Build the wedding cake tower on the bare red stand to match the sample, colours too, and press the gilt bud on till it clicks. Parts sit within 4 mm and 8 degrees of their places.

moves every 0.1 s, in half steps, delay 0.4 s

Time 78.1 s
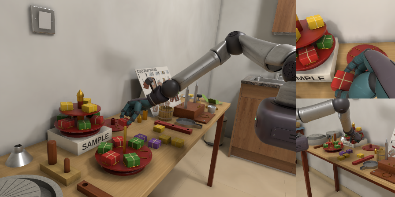C514 R481578453450576460437500578023t515519624i514570625m507544565r491541558l479540552e595490474

R566482356500540500500e401532477
R566488354500540500500e374548462
R560498362500544500500t500513498r500502499e354566448
R553508379500548500500
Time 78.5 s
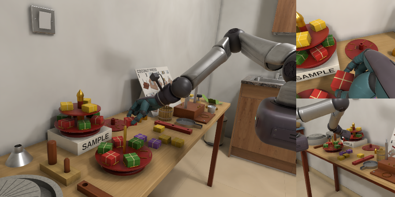C514 R489572434441576473459500591023t515519624i514570625m507545563r490541557l478542552e590489473

R540522407500548500500
R529534435502544500500
R518544461502538500500e407548435
R509552480502530499500e427526440
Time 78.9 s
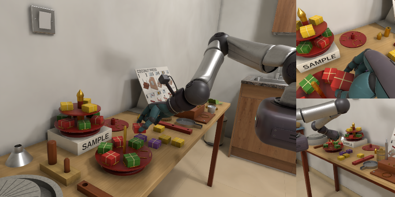C514 R497571416437576485477500597023t515519624i514570625m507545563r490543556l478542551e576494469

R504544491500522500500e448502454
R503530497e470500472
R502514499500506500500
hold
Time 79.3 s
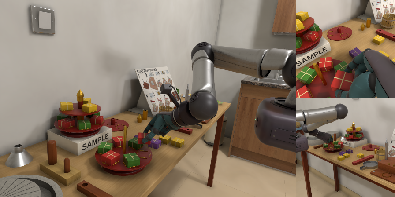C514 R502576406435576500500500600023t514519624i514570625m507545563r490543556l478542551e557506458

hold
hold
hold
hold
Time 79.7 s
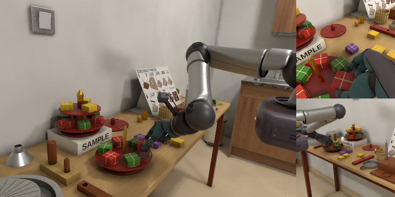C514 R502581406436576505507500600023t514519624i514570625m507545563r490543556l478542551e550506452

hold
R503498503
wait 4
R501506502e498494500
R501512504e495492495
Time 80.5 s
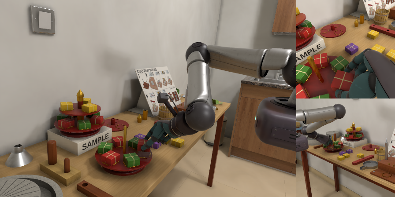C514 R502581406436577505507500600023t514519624i514570625m507545563r490543556l478542551e550506453

R501520504e490490489
R503524503e488488489
R501524502
R502522500
R502518500
